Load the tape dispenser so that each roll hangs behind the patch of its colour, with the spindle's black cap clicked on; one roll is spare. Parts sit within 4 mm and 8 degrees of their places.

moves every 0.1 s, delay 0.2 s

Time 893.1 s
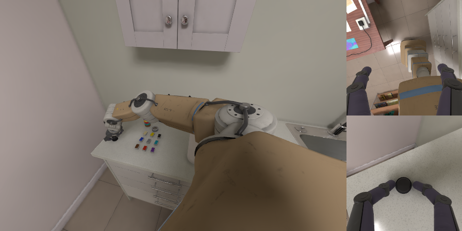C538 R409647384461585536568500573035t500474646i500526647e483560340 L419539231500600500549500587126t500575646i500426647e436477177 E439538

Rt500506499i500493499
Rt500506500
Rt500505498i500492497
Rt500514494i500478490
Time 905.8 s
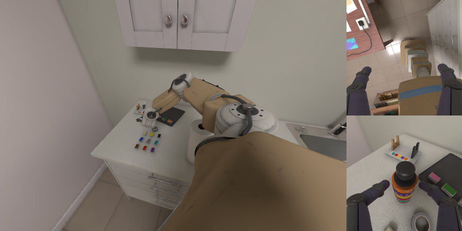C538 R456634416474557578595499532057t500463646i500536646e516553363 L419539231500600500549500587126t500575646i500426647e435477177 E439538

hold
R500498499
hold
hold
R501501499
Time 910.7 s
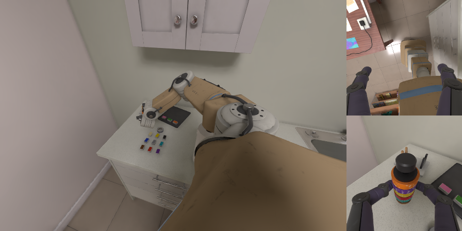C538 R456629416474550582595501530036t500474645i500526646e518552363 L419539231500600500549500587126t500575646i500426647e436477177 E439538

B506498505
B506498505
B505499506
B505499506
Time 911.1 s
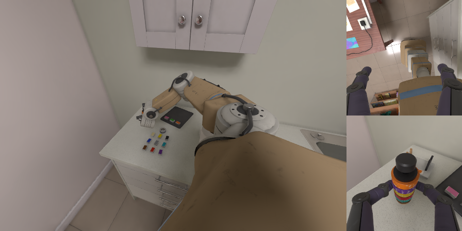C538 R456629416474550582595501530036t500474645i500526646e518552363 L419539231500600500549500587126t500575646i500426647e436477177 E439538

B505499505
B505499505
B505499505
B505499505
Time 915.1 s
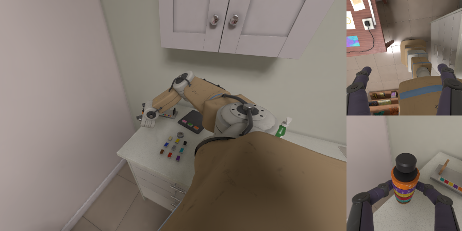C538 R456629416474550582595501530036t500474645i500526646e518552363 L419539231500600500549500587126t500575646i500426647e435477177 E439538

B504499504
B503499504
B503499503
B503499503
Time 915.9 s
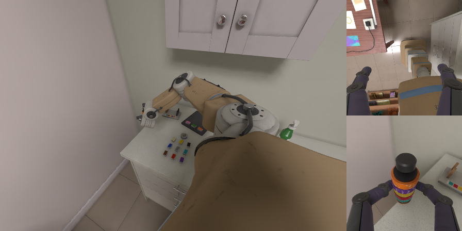C538 R456629416474550582595501530036t500474645i500526646e518552363 L419539231500600500549500587126t500575646i500426647e435477177 E439538

hold
hold
hold
B501499501
B502499502
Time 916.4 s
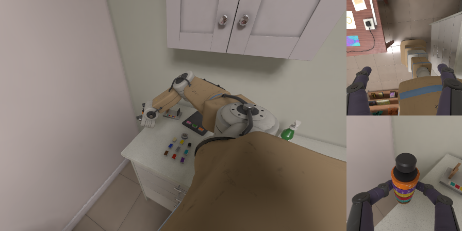C538 R456629416474550582595501530036t500474645i500526646e518552363 L419539231500600500549500587126t500575646i500426647e436477177 E439538

B503499503
B503499503
B504499504
B504499504
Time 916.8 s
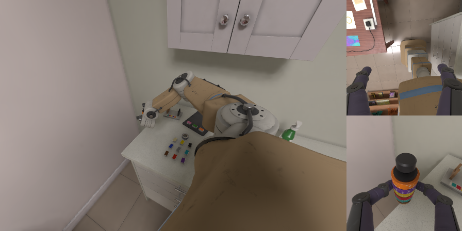C538 R456629416474550582595501530036t500474645i500526646e517552363 L419539231500600500549500587126t500575646i500426647e435477177 E439538

B505499505
B505499505
B506499506
B505499505
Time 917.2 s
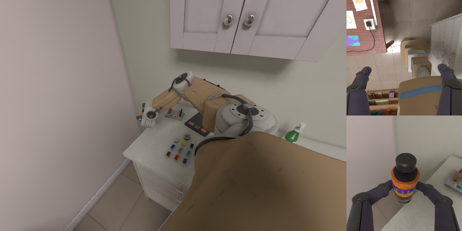C538 R456629416474550582595501530036t500474645i500526646e518552363 L419539231500600500549500587126t500575646i500426647e435477177 E439538

B505499505
B505499505
B505499506
B505498505
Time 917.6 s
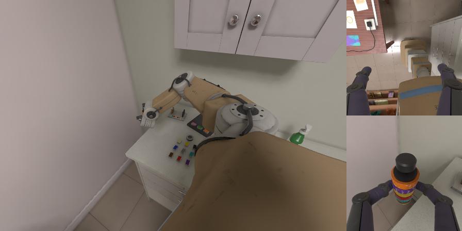C538 R456629416474550582595501530036t500474645i500526646e517552363 L419539231500600500549500587126t500575646i500426647e436477177 E439538

B505498505
B504499504
B504500504
B503499503
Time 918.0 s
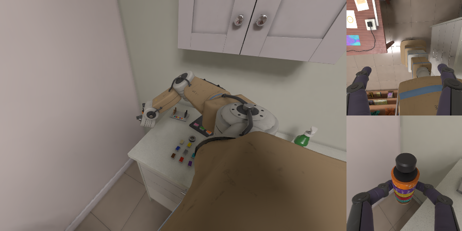C538 R456629416474550582595501530036t500474645i500526646e518552363 L419539231500600500549500587126t500575646i500426647e436477177 E439538

B503499503
hold
hold
hold
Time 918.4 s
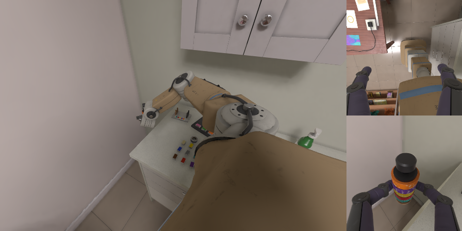C538 R456629416474550582595501530036t500474645i500526646e518552363 L419539231500600500549500587126t500575646i500426647e436477177 E439538

hold
R504497500499502502500
R507497502498504503500
R511497503496506506500
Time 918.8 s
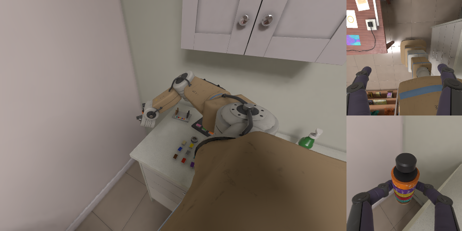C538 R456629416474550582595501530036t500474645i500526646e518552363 L419539231500600500549500587126t500575646i500426647e435476177 E439538

R514497504494508508500
R516496505493511510500
R517496505492512511500
R518496506491513512500
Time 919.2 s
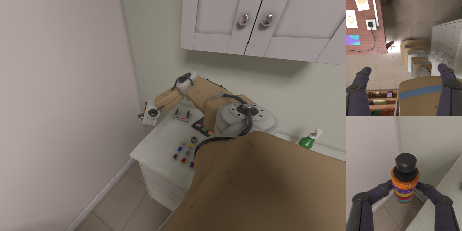C538 R460629417476553581597509522036t500474645i500526646e521552364 L419539231500600500549500587126t500575646i500426647e436477177 E439538

R519496506491513512500
R519496507492513512500
R518496507492513513500
R518496506492513512500
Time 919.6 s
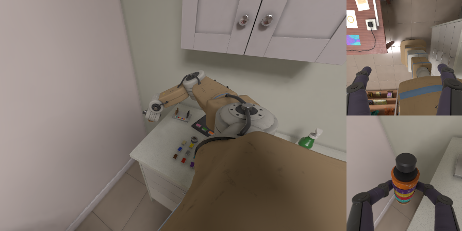C538 R467628420482559578596527502036t500474645i500527646e528551365 L419539231500600500549500587126t500575646i500426647e435477177 E439538

R519496506491514512500
R519496506491513512500
R519495507491513513500
R518495506491513512500
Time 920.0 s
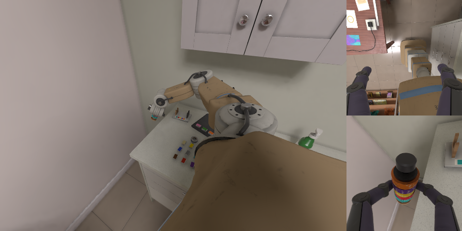C538 R475628423485566574589542481036t500474645i500527646e534551366 L419539231500600500549500587126t500575646i500426647e435477177 E439538

R518496506491513512500
R518496506492513512500
R519496507492513512500
R519496507491513512500
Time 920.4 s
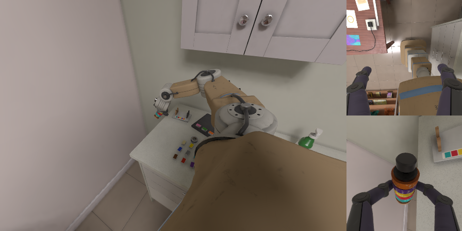C538 R482627426486572568574553459036t500474645i500527646e541550366 L419539231500600500549500587126t500575646i500426647e435477177 E439538

R519496507491513512500
R519496506492513512500
R519496506492513512500
R519496507491513512500
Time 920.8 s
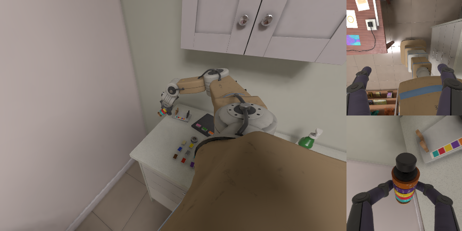C538 R490627430485578561555558440036t500474645i500527646e546548365 L419539231500600500549500587126t500575646i500426647e435477177 E439538

R519496507491513512500
R519496506491513513500
R519496506492513513500
R520497506492513512500
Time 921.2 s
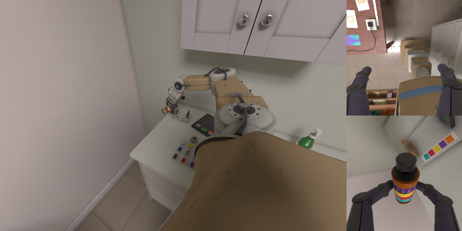C538 R497626433482582554532557424036t500474645i500527646e551548364 L419539231500600500549500587126t500575646i500426647e435477177 E439538

R520497506492513512500
R519497506491513512500
R519498506491513512500
R519498506492512512500
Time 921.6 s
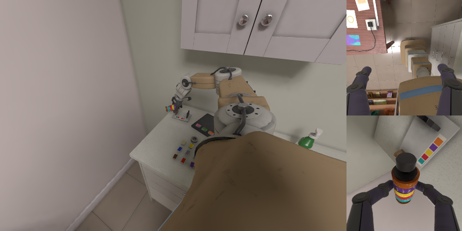C538 R505626436476585548506551414036t500474645i500527646e556547363 L418539231500600500549500587126t500575646i500426647e435477177 E439538

R520498507492513512500
R520498506492513512500
R519500506492513512500
R518501505493511511500
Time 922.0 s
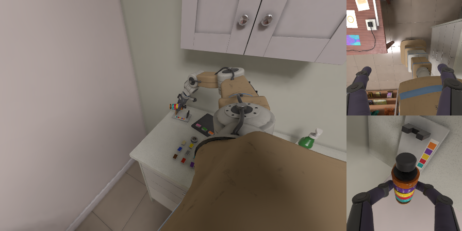C538 R513626439470586542482538409036t500474645i500527646e557547362 L418539231500600500549500587126t500575646i500426647e435477177 E439538

R516502504494509509500
R513505503496506506500
R508507501498503503500
R504505499
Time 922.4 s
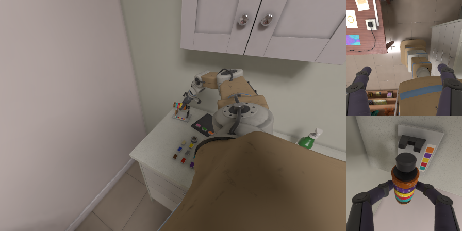C538 R520627442463585538463524410036t500474645i500527646e557548362 L418539231500600500549500587126t500575646i500426647e435477177 E439538

R502500498500501500500
hold
hold
R500498498
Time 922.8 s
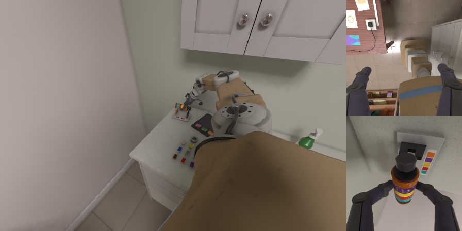C538 R522630443462584538460521411036t500474645i500527646e556550362 L418539231500600500549500587126t500575646i500426647e435477177 E439538

hold
R500499498
R500501497499500499500
R500504497
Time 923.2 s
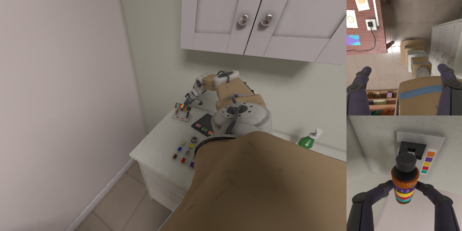C538 R522630443462584538459521411036t500474645i500527646e555550363 L418539231500600500549500587126t500575646i500426647e435477177 E439538

R499505497500500499500
R501505498
R500504498
R500506497
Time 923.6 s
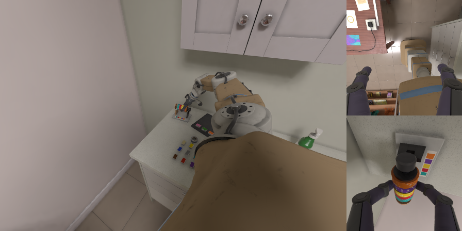C538 R522632443463585537459521411036t500474645i500527646e554551363 L418539231500600500549500587126t500575646i500426647e435477177 E439538

R500507497
R501509498
R501509498
R500509497
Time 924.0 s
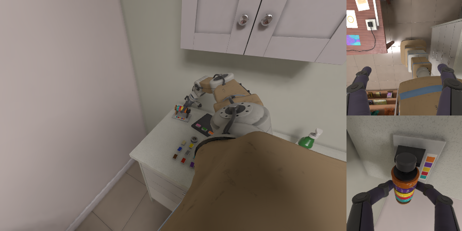C538 R521635443463585537460521411036t500474645i500527646e552553363 L418539231500600500549500587126t500575646i500426647e435477177 E439538

R501508497
R501505497
hold
hold
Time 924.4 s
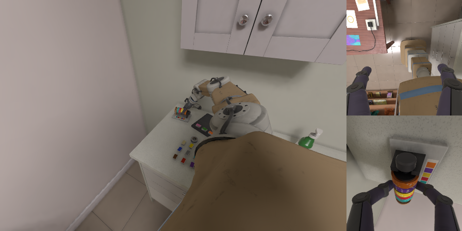C538 R521640443463585537459521411036t500474645i500527646e550556363 L418539231500600500549500587126t500575646i500426647e435477177 E439538

hold
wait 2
R501498498
hold
hold
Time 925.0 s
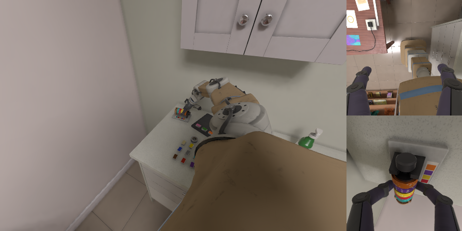C538 R522641443463585537459521411036t500474645i500527646e550557363 L418539231500600500549500587126t500575646i500426647e435477177 E439538

hold
Rt500510497i500484495
Rt500499500i500499500
Rt500498500i500502500
Rt500496500i500504500
Rt500493500i500507500
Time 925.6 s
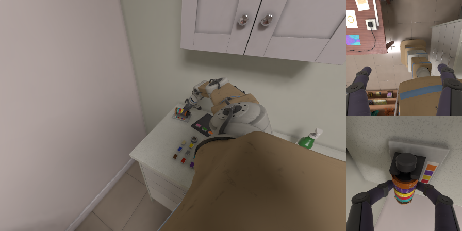C538 R522641443463585537460521411039t500472646i500528646e550557363 L418539231500600500549500587126t500575646i500426647e435477177 E439538

Rt500492500i500508500
Rt500495500i500505500
hold
R500494497
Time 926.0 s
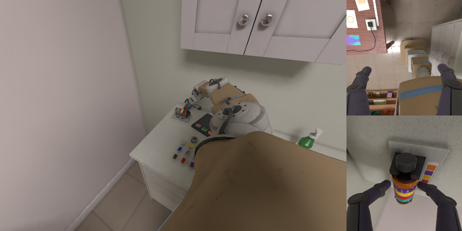C538 R522641443463585537460521411054t500464646i500535646e550557363 L418539231500600500549500587126t500575646i500426647e435477177 E439538

R500487497
R501478497
R501470497
R501469497
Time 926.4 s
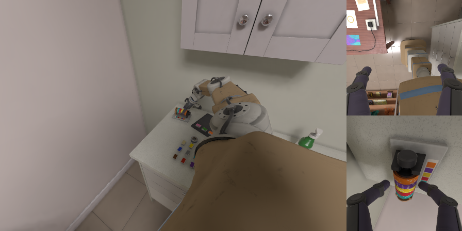C538 R522638443463585537459521411055t500464646i500536646e551556363 L418539231500600500549500587126t500575646i500426647e435477177 E439538

R500475498
R500485498
hold
R500497497
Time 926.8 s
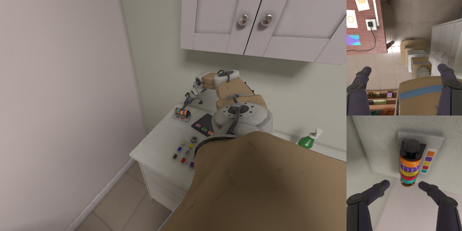C538 R522628443463585538459522411055t500464646i500536646e555549363 L418539231500600500549500587126t500575646i500426647e435477177 E439538

hold
hold
R497496492
R493493484
R488490473
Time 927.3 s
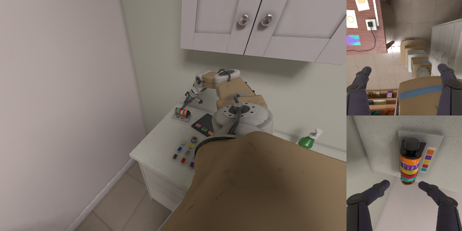C538 R522627443463585537460521411055t500464646i500536646e555549363 L418539231500600500549500587126t500575646i500426647e435477177 E439538

R483488465
R481487462
R481488464
R485491472
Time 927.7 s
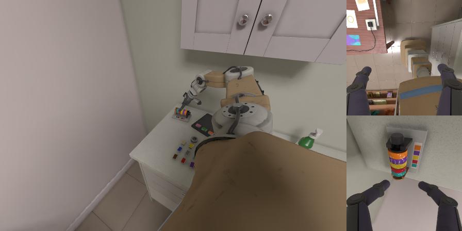C538 R517624434464585538459522411055t500464646i500536646e565545359 L418539231500600500549500587126t500575646i500426647e435477177 E439538

R490493481
R496496490499500500500
hold
hold
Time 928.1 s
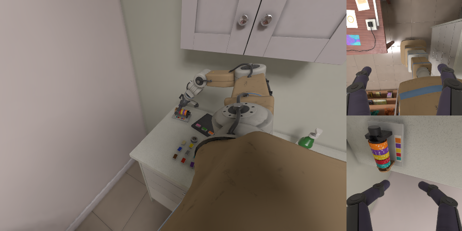C538 R511621423464585538459522411055t500464646i500536646e571542357 L418539231500600500549500587126t500575646i500426647e435477177 E439538

hold
hold
hold
R500498499
